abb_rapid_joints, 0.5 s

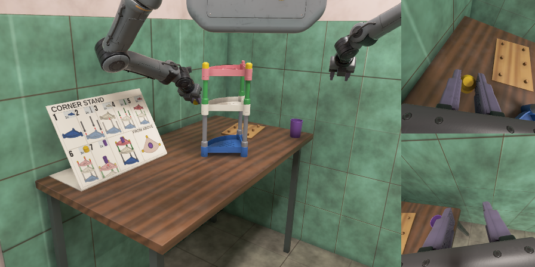R joints 83 75 -114 111 -13 -45 -67, 562 -432 1039, 76 -20 -62, -26 -97 0, 48. L joints 30 38 -56 85 -9 -29 -122, 632 191 905, 75 -23 -62, -30 -95 -1, 25. Torso joints 622. Base. Camera -915 75 1245, 95 6 -31, 6 -100 1
T_ROB_R: MoveAbsJ [82.9,74.9,-114.1,111.0,-13.5,-44.9,-66.7], vmax, fine, tool0;
T_ROB_R: g_MoveTo 48.2;
T_ROB_L: MoveAbsJ [29.6,38.3,-56.0,84.6,-8.8,-29.4,-122.0], vmax, fine, tool0;
T_ROB_L: g_MoveTo 24.9;
Set_torso [622.2];
Set_base [0.0,0.0,0.0];

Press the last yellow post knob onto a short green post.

T_ROB_R: MoveAbsJ [82.8,74.8,-114.2,110.9,-13.3,-45.0,-66.8], vmax, fine, tool0;
T_ROB_L: MoveAbsJ [36.9,40.4,-50.5,97.8,-28.9,-37.3,-111.8], vmax, fine, tool0;
T_ROB_L: g_MoveTo 0.1;
Set_base [-0.1,-0.1,0.0];
